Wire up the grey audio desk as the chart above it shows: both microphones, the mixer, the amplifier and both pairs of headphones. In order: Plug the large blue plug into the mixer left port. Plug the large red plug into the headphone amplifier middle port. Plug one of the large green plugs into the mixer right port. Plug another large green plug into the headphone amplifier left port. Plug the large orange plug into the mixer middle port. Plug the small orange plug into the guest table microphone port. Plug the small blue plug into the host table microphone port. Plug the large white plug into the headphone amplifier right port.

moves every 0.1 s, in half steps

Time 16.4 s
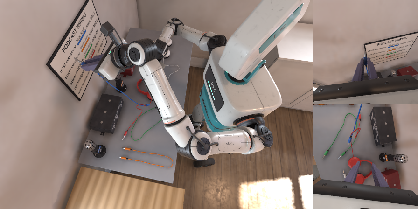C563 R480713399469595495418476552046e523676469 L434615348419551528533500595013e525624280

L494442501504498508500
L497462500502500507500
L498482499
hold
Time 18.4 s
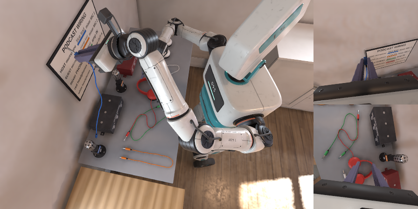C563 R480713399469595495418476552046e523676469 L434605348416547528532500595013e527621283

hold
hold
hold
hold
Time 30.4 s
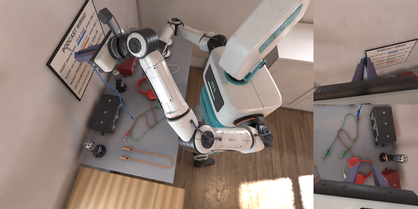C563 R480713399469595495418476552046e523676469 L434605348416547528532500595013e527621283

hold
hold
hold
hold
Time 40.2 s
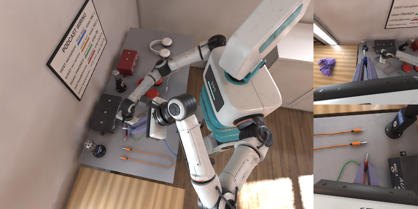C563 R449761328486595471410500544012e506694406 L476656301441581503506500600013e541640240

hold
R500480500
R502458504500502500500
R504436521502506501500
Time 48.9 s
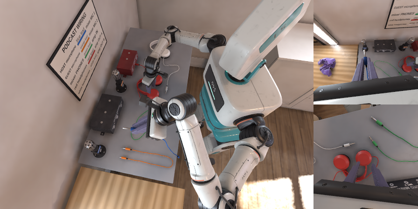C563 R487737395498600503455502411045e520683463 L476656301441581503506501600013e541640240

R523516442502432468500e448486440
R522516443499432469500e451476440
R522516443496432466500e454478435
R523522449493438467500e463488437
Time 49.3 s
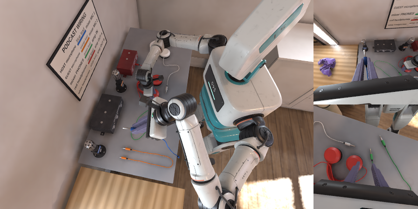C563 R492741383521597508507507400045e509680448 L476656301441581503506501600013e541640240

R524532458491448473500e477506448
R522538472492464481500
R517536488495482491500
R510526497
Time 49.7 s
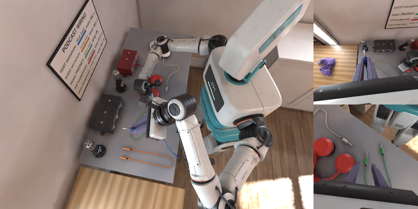C563 R497749378531594510530500405045e506682440 L476656301442581503506500600013e541640240

R503512500
hold
hold
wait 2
R504508501500498500484
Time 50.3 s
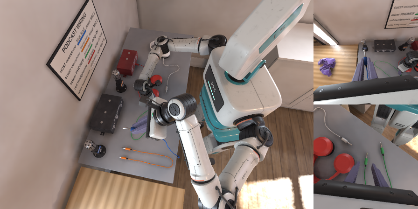C563 R497750378531595509530500405045e506683440 L476656301441581503506500600013e541640240

R506518502
R509528502
R510534503500498500500
R512534504
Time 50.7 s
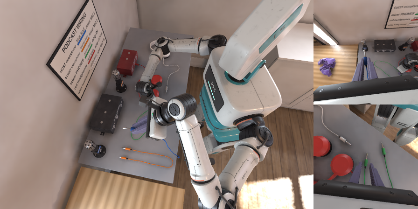C563 R499756378531595510531500405029e507686441 L476656301441581503506500600013e541640240

R510528503
R507522501
R504516501
R503508500
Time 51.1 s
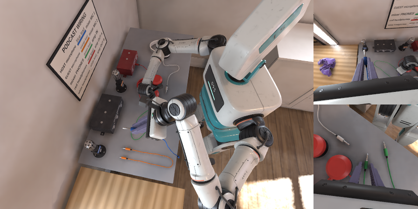C563 R501761379531595510532500405029e508688441 L476656301441581503506500600013e541640240

hold
hold
R500500500500500500470
hold
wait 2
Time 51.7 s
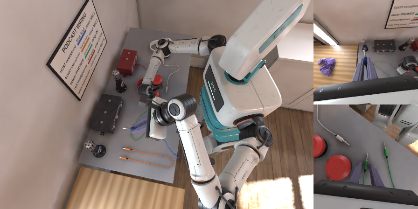C563 R501761379531595510532500405026e508688441 L476656301441581503506500600013e541640240

hold
hold
hold
hold
R500480500502500501500
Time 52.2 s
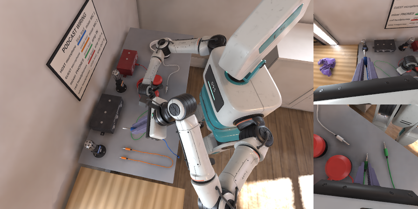C563 R501761379531595510532500405012e508688441 L476656301441581503506500600013e541640240

R497458500503504502500
R491444498505522507500
R483442496510540513500
R474454497513560518500
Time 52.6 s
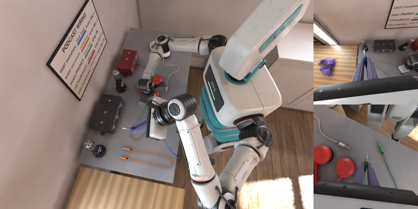C563 R498749378525596509509507401012e507683442 L476656301441581503506500600013e541640240

R468470495515574522500
R467480494514580524500
R465482493511582524500
R467480494507584526500
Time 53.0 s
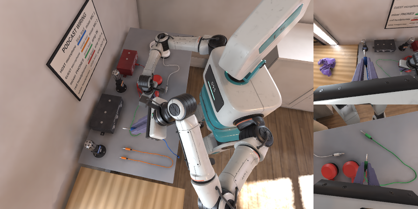C563 R491744377514599507455513412012e506680443 L476656301442581503506500600013e541640240

R467480494506584525500
R465480495501584524500
R465480495498584522500
R465484495495584522500
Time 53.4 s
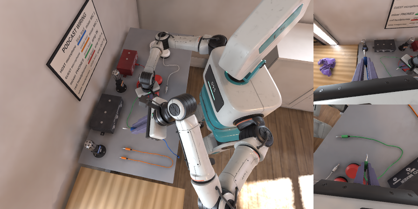C563 R483739376498600504406499465012e506679444 L476656301441581503506500600013e541640240

R465490495495586522500
R465500493493586518500
R465510493492586517500
R465518495489586517500
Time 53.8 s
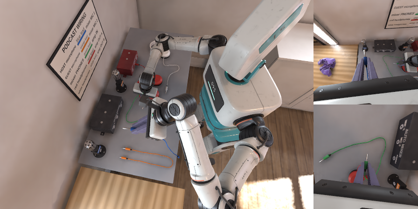C563 R475740374486599504406486531012e506681443 L476656301441581503506500600013e541640240

R467520494489586517500
R467520494488586516500
R464520494485586516500
R464520494482584516500
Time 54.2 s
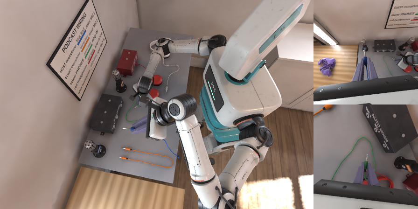C563 R467745373478597505448484584012e507686440 L476656301441581503506500600013e541640240

R465520495482584516500
R465520495481582518500
R463524496479576517500
R460526499483558512500
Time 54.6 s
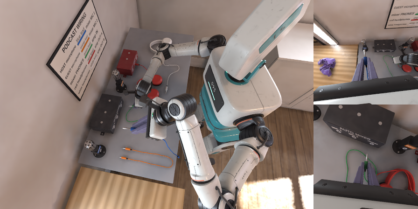C563 R459750372470595506506495600012e509693437 L476656301441581503506500600013e541640240

R459528503488538508500
R463524504495520506500
R473518504
R486510502
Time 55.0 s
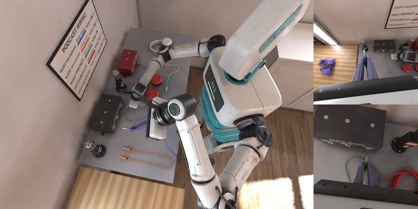C563 R452754373468594507519499598012e509695434 L476656301441581503506500600013e541640240

hold
hold
hold
hold
R496502502498502499500
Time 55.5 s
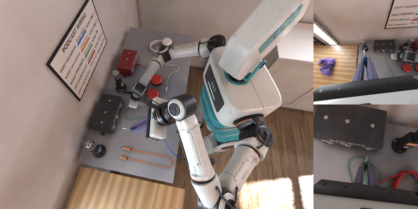C563 R451754373468594507518499598012e509695434 L476656301441581503506500600013e541640240

R492504504
R488506503
R485506503
R483504505
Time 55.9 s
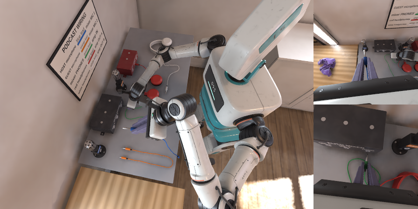C563 R449756374468595507519500598012e509695434 L476656301441581503506500600013e541640240

R485502503
R486500502
R488500503
R483500505499500502500
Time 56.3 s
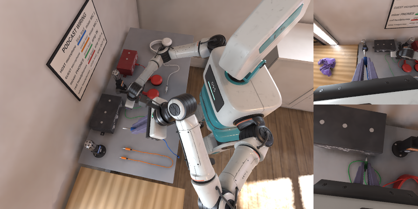C563 R446756374469595506519500598012e508695433 L476656301441581503506500600013e541640240

R475500506
R475500506
R469498506
R460500509 L497502500
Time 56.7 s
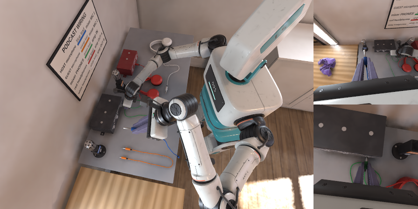C563 R444756375470595506519500598012e507694432 L476655301441581503506500600013e541640240

R467504507
R467502507
R467502507501500508500
R478502505
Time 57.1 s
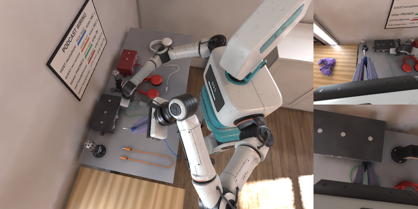C563 R439756376470595506519500598012e507693430 L476656301441581503506500600013e541640240

R486502504
R496502502
R503502500500500503500
R506502499
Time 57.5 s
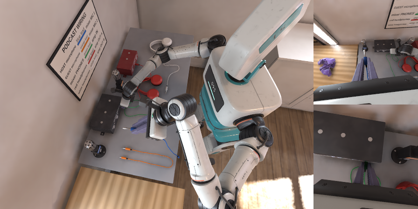C563 R439756376468594506519500598012e507693431 L476656301442581503506500600013e541640240

hold
hold
R504502501500500497510
hold
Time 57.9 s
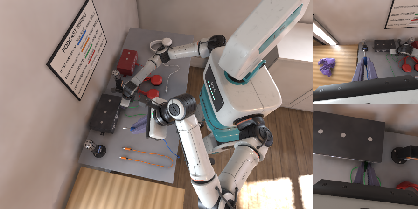C563 R439756376468594506519500598012e507693431 L476656301442581503506500600013e541640240

hold
hold
R503502500
hold
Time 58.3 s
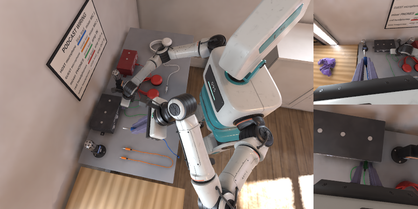C563 R439756376468595506519500598022e507693431 L476656301441581503506500600013e541640240

R504490498
R510472497500498500500
R521454496503488500500
R538442494507470495500
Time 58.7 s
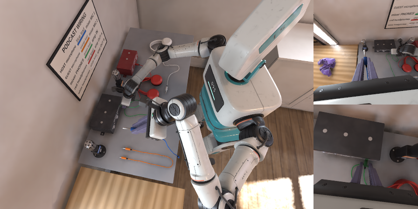C563 R442750375468595505515499599022e507692433 L476656301442581503506500600013e541640240

R549444493512452492523
R553458491515436491500
R556468491516424490500
R557472492514420488500
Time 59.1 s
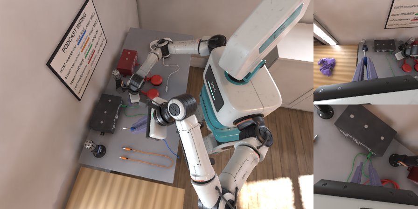C563 R454740373472596501469489594023e506686439 L476656301441581503506500600013e541640240

R557476492514420488500
R559482491515418491500
R559490491515418491500
R557494492515418491500
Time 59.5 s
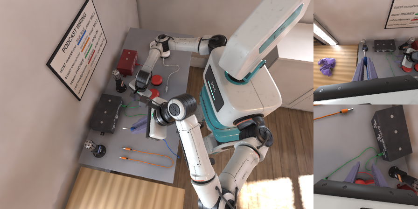C563 R467736371479598497419484556045e507682443 L476656301441581503506500600013e541640240

R557498492515418491500
R557500492515418491500
R557500492512418492500
R559500491509418492500
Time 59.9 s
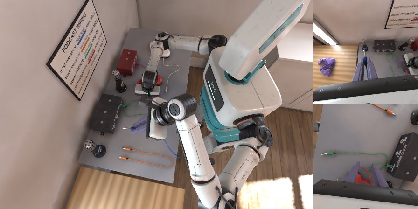C563 R480736370486599497401486494045e506679444 L476656301442581503506500600013e541640240

R559500491507416491500
R557502492507416491500
R556504491506418487500
R556508491504420483500
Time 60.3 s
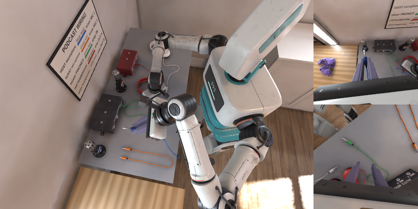C563 R493736368496600497424495435045e506678444 L476656301441581503506500600013e541640240

R555512492503422480500
R555516492502424476500
R553518491500426472500
R552520493497426469500
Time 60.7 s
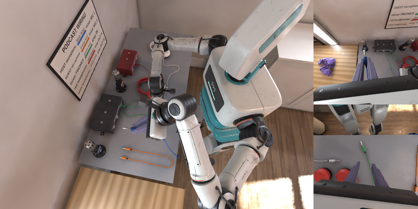C563 R505739366515599501474505404045e504680439 L476656301441581503506500600013e541640240

R551524494492432471500
R547532496490444477500
R537538499492462484500
R526536500496482492500
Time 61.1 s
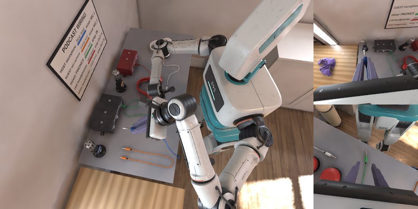C563 R515746365531595506517500401045e505685435 L476656301441581503506500600013e541640240

R513526500
R504512501
R499502502500500500500
hold
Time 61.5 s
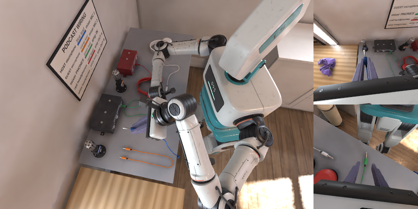C563 R517750365532594506519500402045e505687435 L476656301441581503506500600013e541640240

R500500500
R500500500
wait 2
R502508501500500500484
R506518502
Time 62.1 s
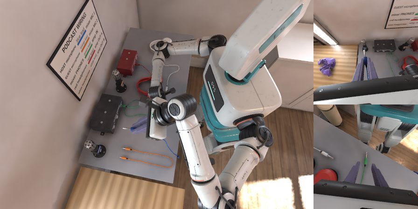C563 R517750365532595506519500402045e506687435 L476656301441581503506500600013e541640240

R510528503
R513534503
R513534503
R512530502
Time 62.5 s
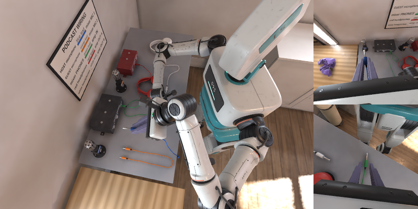C563 R519757366532594506519500402029e507690436 L476656301441581503506500600013e541640240

R507522501
R504514501
R502508501
hold
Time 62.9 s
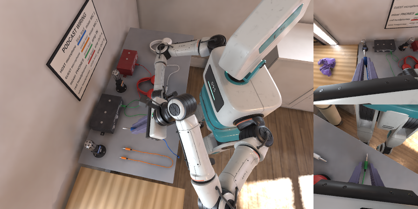C563 R520761366532594506519500402029e508692436 L476656301441581503506500600013e541640240

hold
R501500498502500501471
hold
R500500500
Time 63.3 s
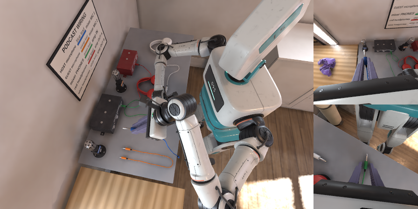C563 R520761366532595507519501402029e508692436 L476656301441581503506500600013e541640240

hold
hold
hold
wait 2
R500480500
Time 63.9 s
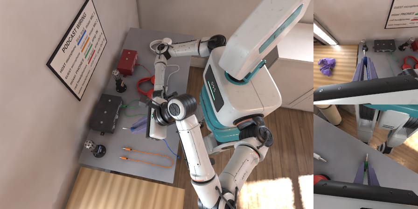C563 R520761366532595507519500402012e508692436 L476656301441581503506500600013e541640240

R498458503500502500500
R493440512502514507500
R487430523504528514500
R478436537507542521500
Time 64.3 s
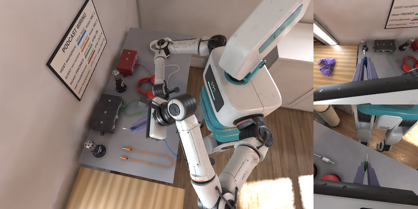C563 R519749369526596505508502400012e507686441 L476656301441581503506500600013e541640240

R474446546508554525500
R470450547507562526500
R468452549502562527500
R470454550497562526500
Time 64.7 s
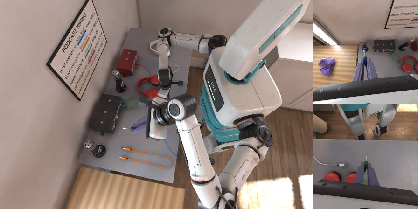C563 R512737379507600500463503407012e511678454 L476656301441581503506500600013e541640240

R470456550497564523500
R469464552497568520500
R466474555496570517500
R465486559496574512500
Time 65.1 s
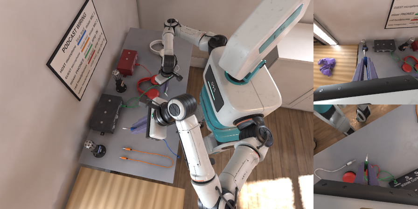C563 R505729391490599497422490438012e520673467 L476656301441581503506500600013e541640240

R464496561495576506500
R464500561493576505500
R463500560494576508500
R464500561494574508500
